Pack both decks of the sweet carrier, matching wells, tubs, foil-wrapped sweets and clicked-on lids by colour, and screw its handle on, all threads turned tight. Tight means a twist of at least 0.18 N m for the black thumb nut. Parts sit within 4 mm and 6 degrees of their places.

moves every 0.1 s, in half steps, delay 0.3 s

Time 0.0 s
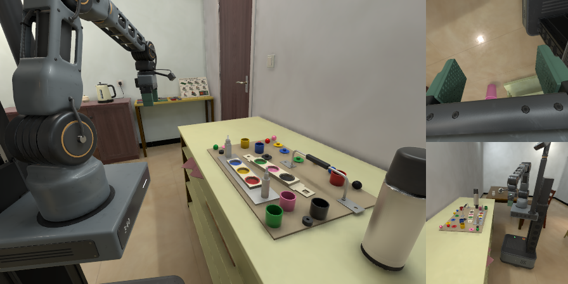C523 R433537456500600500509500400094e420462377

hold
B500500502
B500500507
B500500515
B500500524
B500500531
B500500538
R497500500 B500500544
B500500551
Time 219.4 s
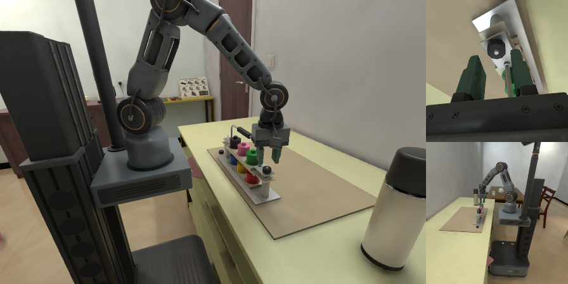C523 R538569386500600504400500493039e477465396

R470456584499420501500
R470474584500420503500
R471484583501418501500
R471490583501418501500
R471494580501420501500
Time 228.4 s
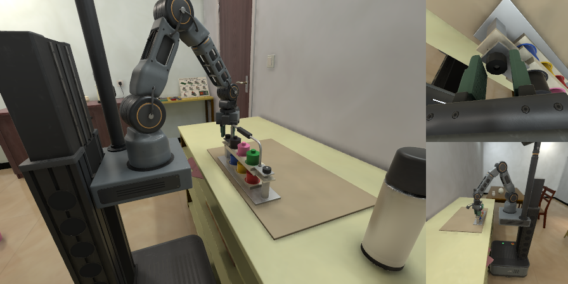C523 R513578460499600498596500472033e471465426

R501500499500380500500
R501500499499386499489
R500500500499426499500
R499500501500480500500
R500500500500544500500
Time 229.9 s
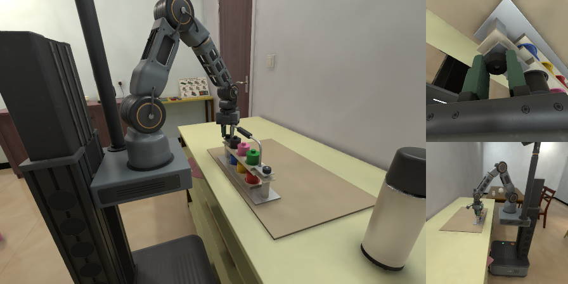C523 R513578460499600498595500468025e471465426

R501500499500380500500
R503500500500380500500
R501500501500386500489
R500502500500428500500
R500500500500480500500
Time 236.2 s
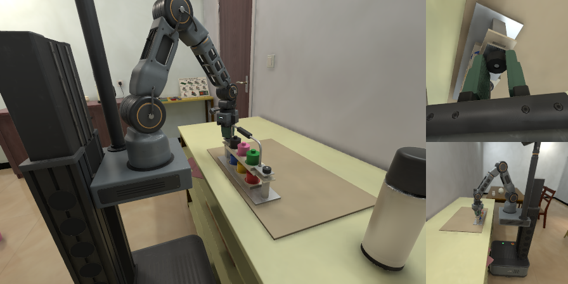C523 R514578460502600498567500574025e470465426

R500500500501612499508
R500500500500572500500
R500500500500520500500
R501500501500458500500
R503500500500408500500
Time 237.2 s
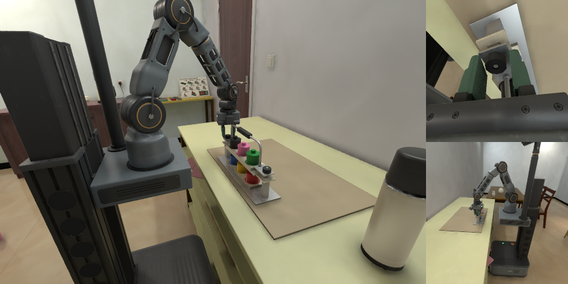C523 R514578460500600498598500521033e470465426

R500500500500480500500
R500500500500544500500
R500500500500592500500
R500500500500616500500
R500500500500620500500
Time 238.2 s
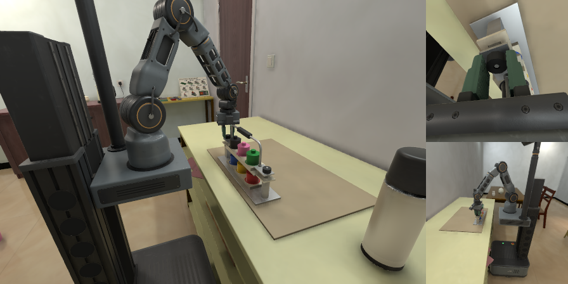C523 R513578460500600497600500499026e470465426

R500500500500408500500
R500498500500386500500
R503498500500380500500
R503500500500380500500
R500500500500388500489
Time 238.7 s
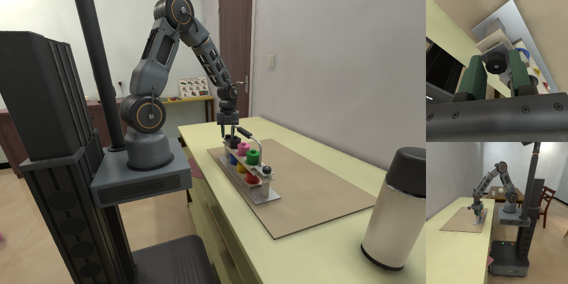C523 R513578460500600497600500499033e471465426

R500500500500428500500
R500500500500480500500
R500500500500544500500
R500500500500592500500
R500500500500614500500
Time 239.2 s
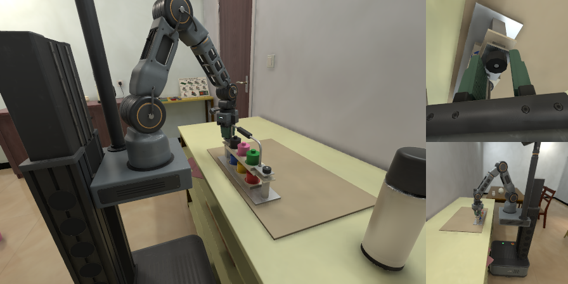C523 R514578461502600498559500581033e470465426

R500500500501620499500
R500500500501622499500
R500500500500612500510
R500500500500572500507
R501500501501520499500
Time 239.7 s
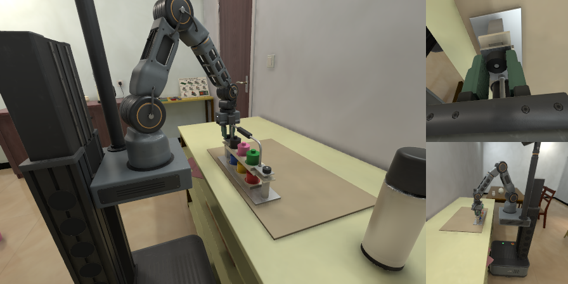C523 R513578460500600497598500520026e470465426

R501500501501456499500
R503500500500408500500
R503500500500384500500
R503500500500380500500
R501500501500380500500
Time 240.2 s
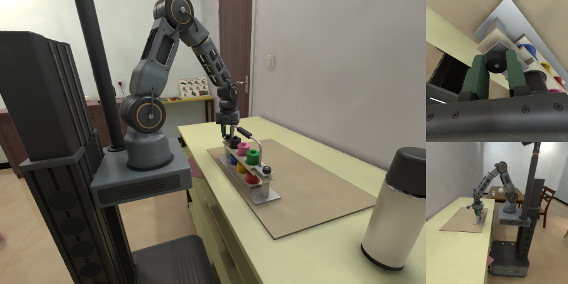C523 R513578460499600498598500480026e471465426

R501500501500388500492
R500500500500428500500
R503500500501472499500
hold
R501500499500500500497
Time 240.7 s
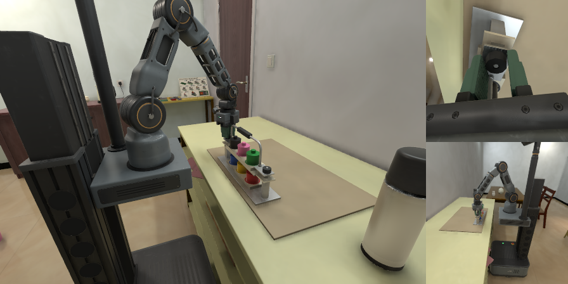C523 R514578460502600498567500575025e470465426

hold
hold
R500500500499550499500
R500500500500598500500
R500500500501620499500
R500500500501616499500
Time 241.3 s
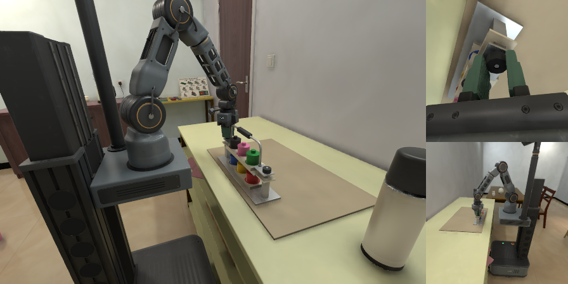C523 R514578460502600498556500583025e470465426

R500500500500588500500
R500500500500558500500
R500500500500544500500
R500500500500540500500
R500500500500540500500
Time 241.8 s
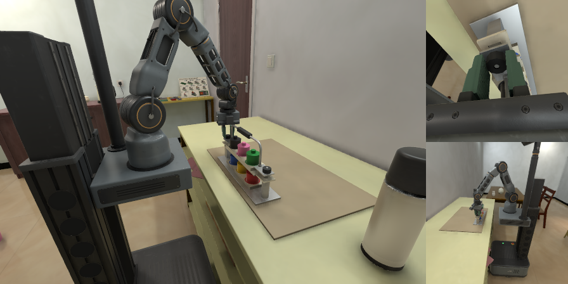C523 R513578460500600497600500507025e470465426

R500500500501536499508
R501500499501524499500
R501500499500502500500
R503500500500452500500
R503500500500406500500
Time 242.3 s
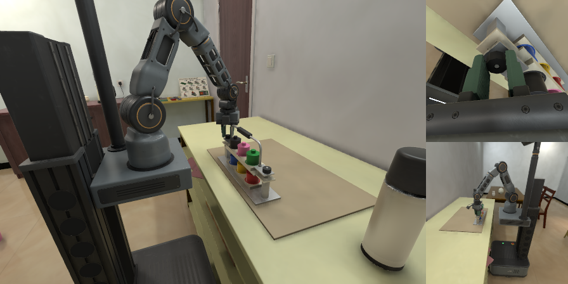C523 R513578460499600498595500470025e470465426

R501500499499384501500
R500500500497382500500
R500500500499380499500
R500500500500388500489
R500500500500428500500
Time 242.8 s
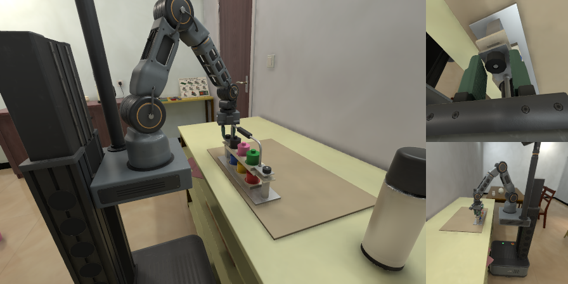C523 R514578460500600498598500520033e470465426

R501500501500480500500
R500500500500544500500
R500500500500592500500
R500498500500616500500
R500498500501620499500
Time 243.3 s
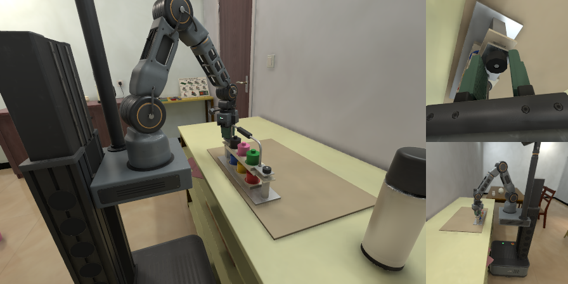C523 R514578460503600498559500581027e470465426

R500498500501620499500
R500498500501612499510
R501498501501572499506
R501498501501526499500
R501498501501488499500
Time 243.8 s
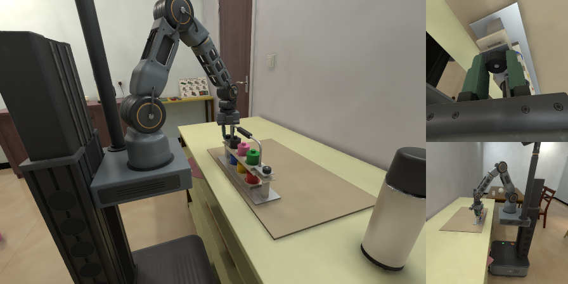C523 R513578460500600497600500498026e470465426

R503498500501468499500
R501500499500460500500
R500500500500460500500
R500500500500460500500
R500500500500456500500
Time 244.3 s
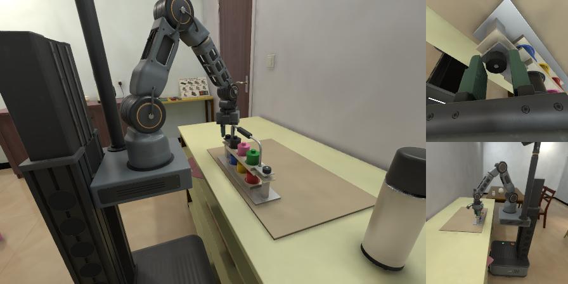C523 R513578460500600498597500477032e470465426

R500500500500430500500
R500500500500400500500
R500500500499384499500
R500500500499388499490
R500500500500428500500
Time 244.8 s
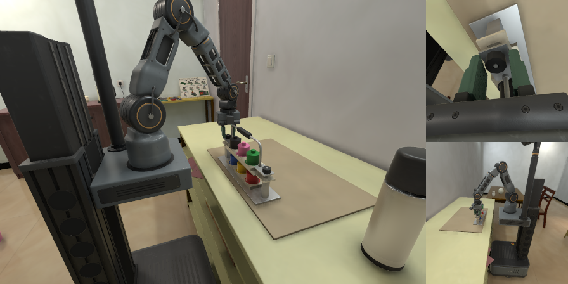C523 R514578460501600498598500521032e470465426

R501500499500480500500
R501500499500544500500
R500500500500592500500
R500500500500614500500
R500500500500614500497
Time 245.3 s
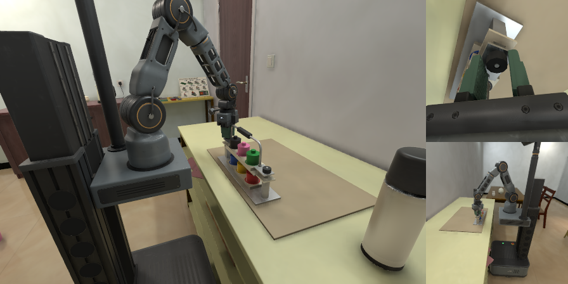C523 R514578460503600499559500581026e470465426

R500500500500588500497
R500500500501560501500
R501500501501544501500
R501500501500538500500
R501500501500538500500
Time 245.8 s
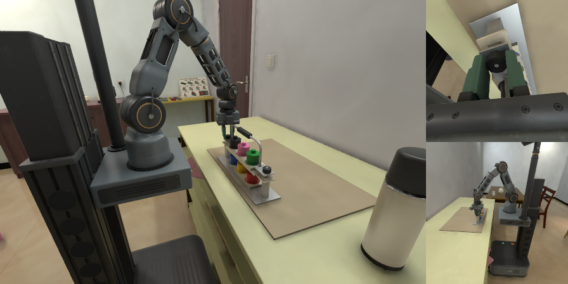C523 R513578460501600497600500507025e470465426

R501500501500536500510
R501500501500524500507
R501500501500502500500
R503500500500454500500
R503500500500408500500
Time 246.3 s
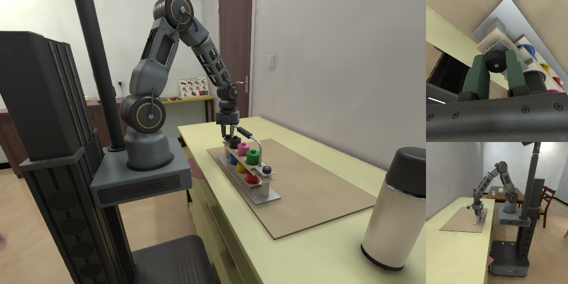C523 R513578460499600498596500470025e470465426

R501500501500384500500
R501500501500380500500
R500500500500380500500
R500500500500388500490
R500500500500428500500
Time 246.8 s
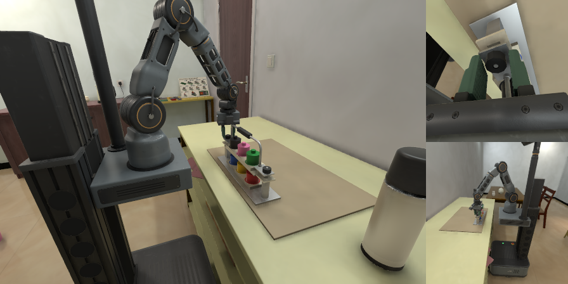C523 R514578460501600498598500520032e470465426

R500500500500480500500
R500500500500544500500
R500500500500592500495
R500500500500616500500
R500500500500618500500
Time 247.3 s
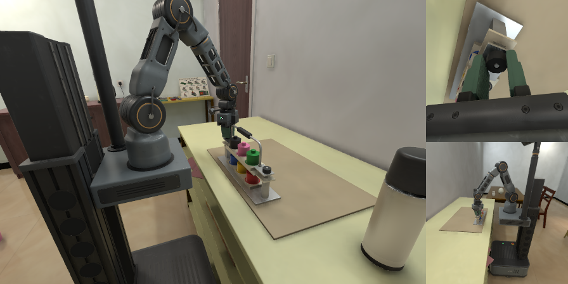C523 R514578460502600499559500581026e470465426

R500500500500618500500
R500500500500612500510
R500500500500572500506
R501498501500520500500
R503498500500458500500
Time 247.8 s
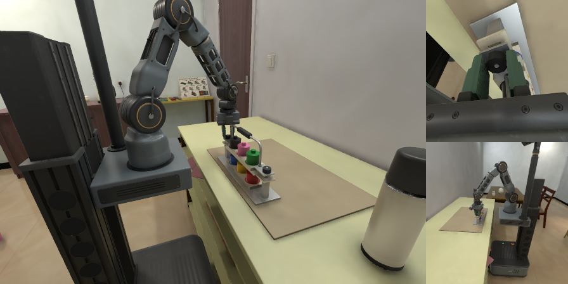C523 R513578460500600497600500498026e470465426

R503498500500408500500
R501500499500386500500
R500500500500380500500
R501500501500380500500
R501500501499388499490
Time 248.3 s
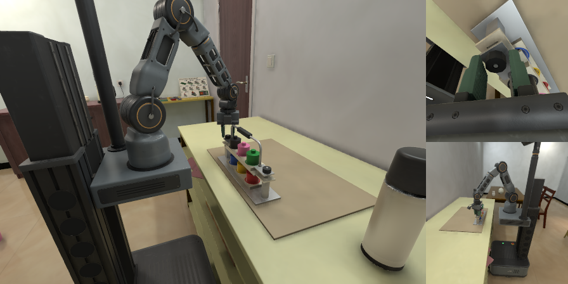C523 R514578460500600497600500498032e470465426

R500500500499428499500
R501500501500472500500
hold
R500500500500500500496
hold
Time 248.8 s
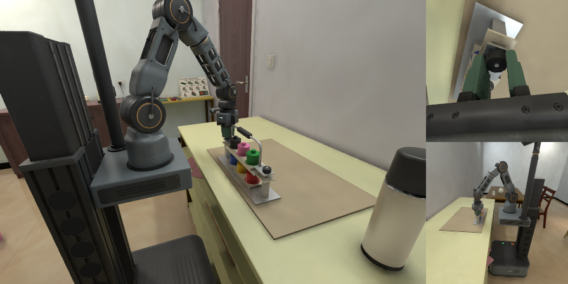C523 R514578460503600498559500581025e470465426

hold
R500500500500548500500
R500500500500596500500
R500500500500618500500
R500500500500614500500
R500500500500588500500
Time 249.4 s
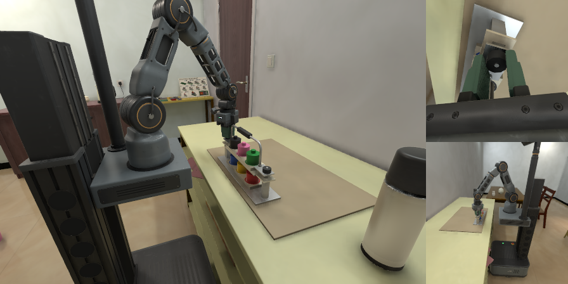C523 R514578460502600498574500567025e470465426

R500500500500558500500
R500500500500544500500
R501500501500540500500
R501500501501540499500
R501500501501536499510
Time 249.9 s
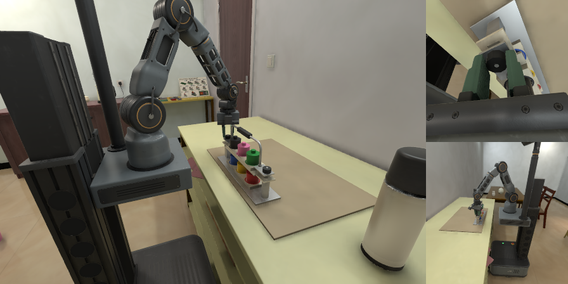C523 R513578460500600497600500494025e470465426

R503500500500522500507
R503500500500502500500
R503500500500454500500
R503500500500408500500
R500500500500386500500
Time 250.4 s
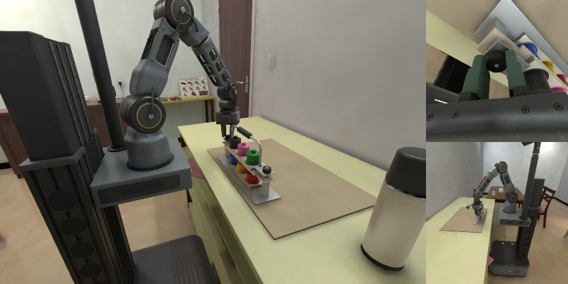C523 R513578460499600497594500467025e471465426

R500500500500382500500
R501500501500382500500
R501500501500390500490
R500500500500428500500
R501500499500478500500
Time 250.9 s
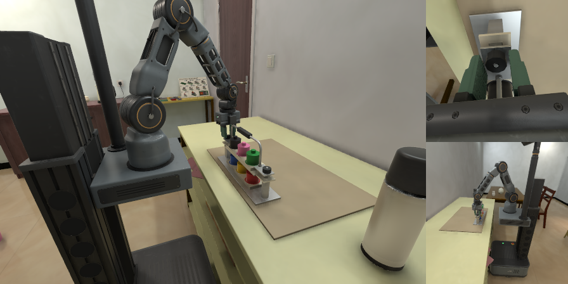C523 R514578460502600498587500549032e470465426

R501500499500542500500
R500500500500592500496
R500500500500616500500
R500500500500614500500
R500500500500588500500
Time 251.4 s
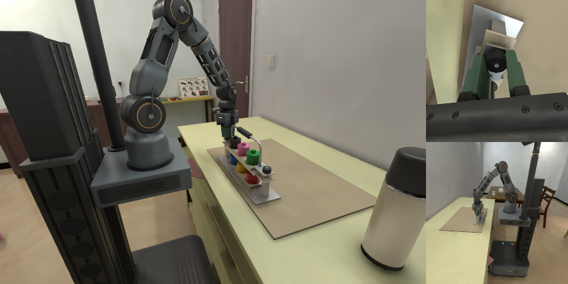C523 R514578460502600498575500566025e470465426

R500500500501560499500
R500500500500544500500
R503500500500540500500
R503500500500540500500
R503500500500536500510
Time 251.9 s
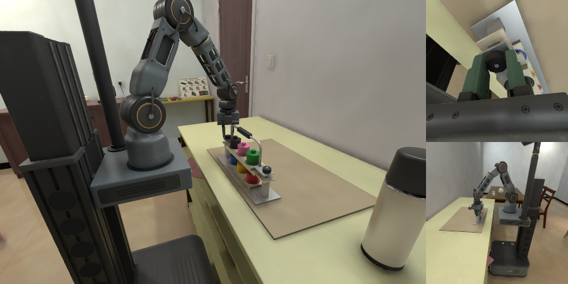C523 R513578460500600497600500494025e470465426

R503500500500524500507
R503500500500502500500
R503500500500454500500
R503500500500408500500
R500500500500386500500
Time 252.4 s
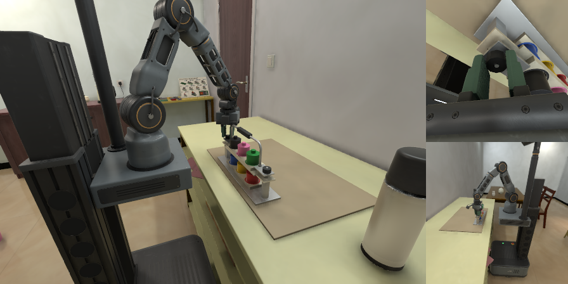C523 R513578460499600498594500467025e471465426

R500500500500382500500
R501500501500382500500
R501500501500390500489
R500500500500428500500
R501500499500480500500
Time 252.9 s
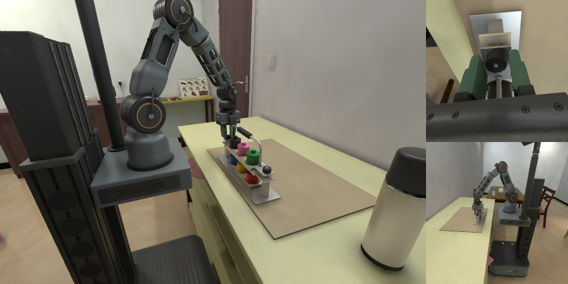C523 R514578460501600498587500550032e470465426

R501500499500544500500
R501500499500592500500
R500500500500614500500
R500500500500618500500
R500500500500620500500
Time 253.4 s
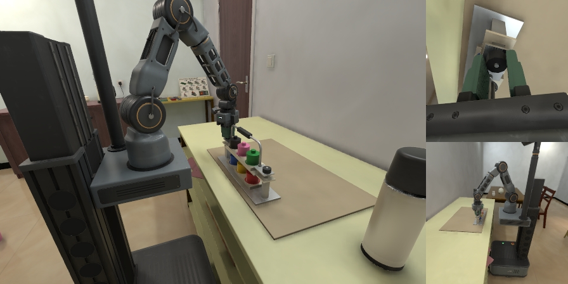C523 R514578460502600498575500566026e470465426

R500500500500614500510
R500500500500572500506
R503498500500528500500
hold
R500500500
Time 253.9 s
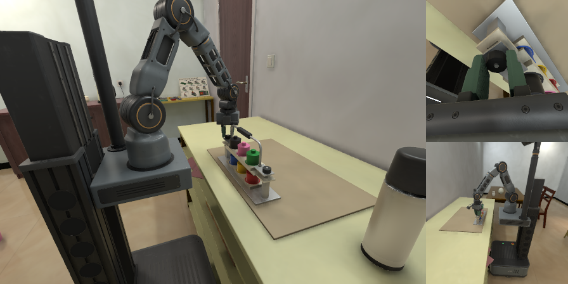C523 R513578460499600498596501472026e471465426

hold
R500500500499494499500
R500500500499454499500
R500500500500410500500
R500500500500386500500
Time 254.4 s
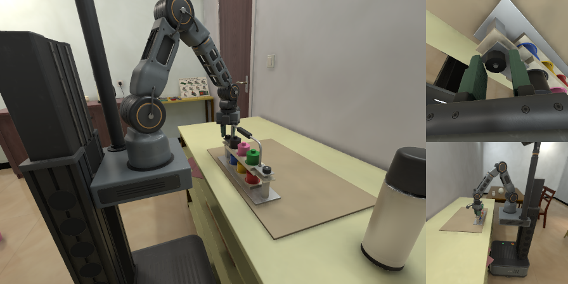C523 R514578460499600498594500467032e471465426

R503500500500382500500
R503500500500382500500
R500500500500390500490
R500500500500430500500
R500500500500480500500
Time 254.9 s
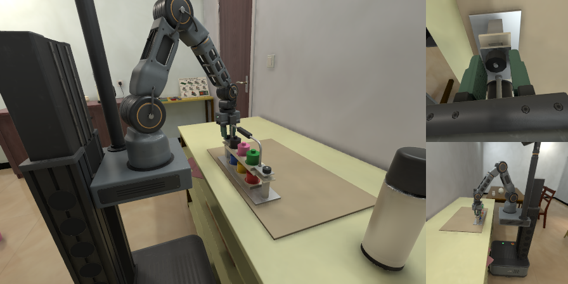C523 R514578460502600498587500550032e470465426

R500500500500542500500
R499500499500590500500
R500500500500614500500
R500500500500614500500
R500500500500588500497
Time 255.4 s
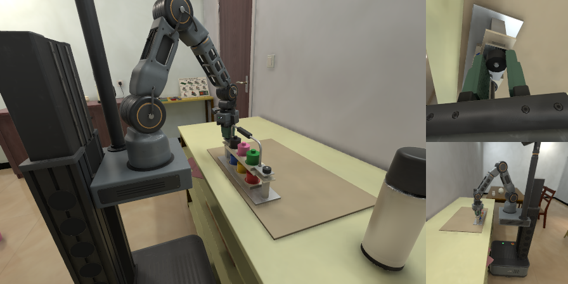C523 R514578460502600498575500566025e470465426

R501500501500558500500
R501498501500542500500
R501498501500538500500
R501498501500538500500
R501498501501536499508
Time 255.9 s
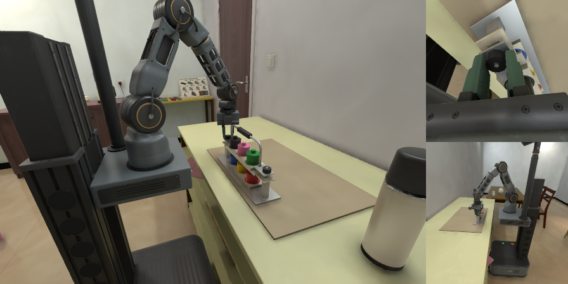C523 R513578460500600497600500494025e470465426

R501498501501524499500
R504498501500502500500
R504498501500454500500
R504498501500408500500
R500500500500384500500
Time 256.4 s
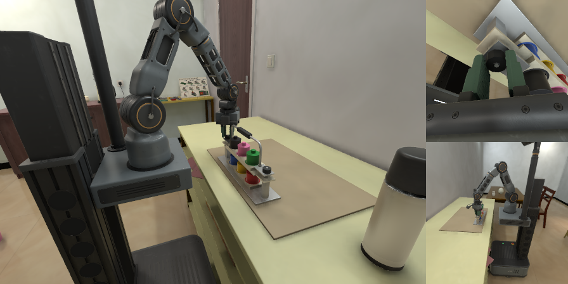C523 R513578460499600497594500467025e470465426

R500500500500382500500
R501500501500382500500
R501500499500390500489
R500500500500430500500
R500500500500472500500
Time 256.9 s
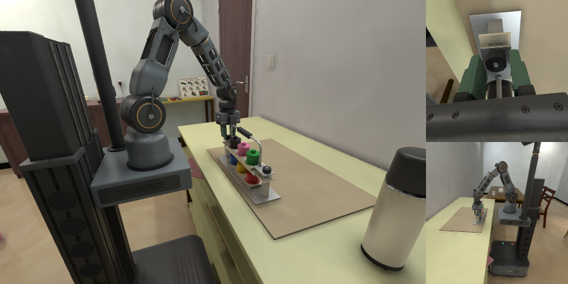C523 R514578460502600498587500550033e470465426

hold
hold
hold
hold
hold
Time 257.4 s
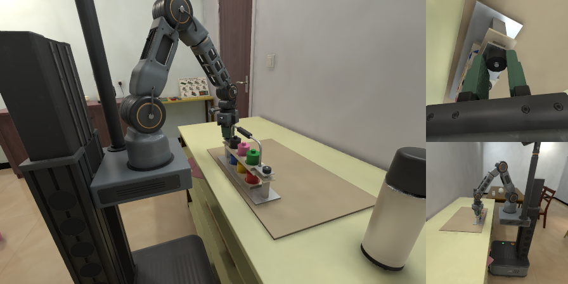C523 R514578460503600498558500581026e470465426

R500500500500548500500
R500500500500596500500
R500500500500618500500
R500500500500618500500
R500500500500618500500
R500500500500610500510
R501500501500572500507
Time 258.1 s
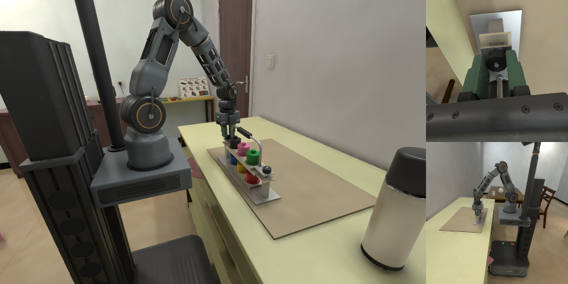C523 R514578460501600497596500529026e470465426

R503500500500520500500
R503500500500458500500
R503500500500410500500
R501500501500388500500
R501500501500382500500
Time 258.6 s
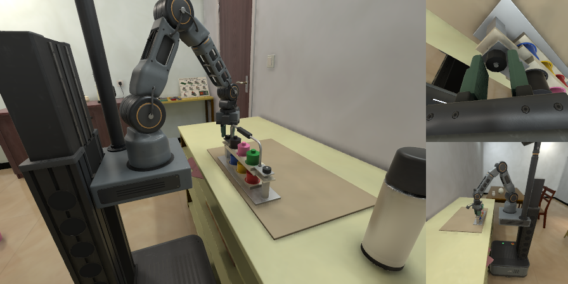C523 R513578460499600497596500472033e471465426

R500500500500382500500
R500500500500390500489
R500500500500430500500
R500500500500480500500
R500500500500542500500
